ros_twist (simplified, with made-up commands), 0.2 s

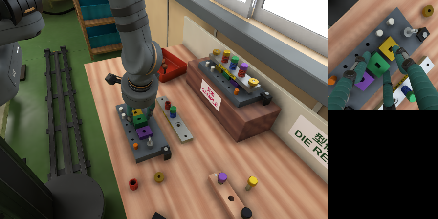R 450 -81 63, 0 33 -94, -1 94 33, 54. Base. Camera 336 -571 580, 28 65 -70, 92 -39 1

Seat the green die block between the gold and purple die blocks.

twist: {linear: {x: 0.002, y: -0.005, z: -0.031}, angular: {x: 0.00, y: 0.00, z: 0.00}}
gripper: {position: 0.046}
cmd_vel: {linear: {x: 0.000, y: 0.000}, angular: {z: 0.00}}
